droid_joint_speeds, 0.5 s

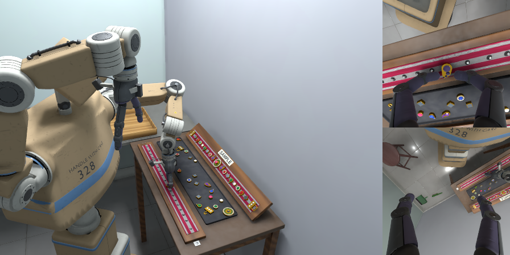R joints 170 1 -146 75 51 99 174, 279 -98 540, 0 0 -100, 0 100 0, 126, tips 0 -74 146, 0 74 147. L joints 88 49 -115 129 -70 -19 100, 264 302 33, 1 0 -100, -40 92 0, 25, tips 0 22 129, 0 -20 129. Torso joints 521. Base. Camera 589 -758 947, -18 85 -49, 97 22 2

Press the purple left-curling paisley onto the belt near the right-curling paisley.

[0.00, 0.00, 0.00, 0.00, 0.00, 0.01, 0.00, 0.00, 0.000, 0.000, 0.000, 0.000, 0.000, 0.000, 0.16, -0.09, -0.05, -1.03, 0.14, 0.55, -2.11, 0.77, 0.000, 0.002, 0.002, 0.000, -0.002, 0.002, -0.001, 0.000, 0.000, 0.000]
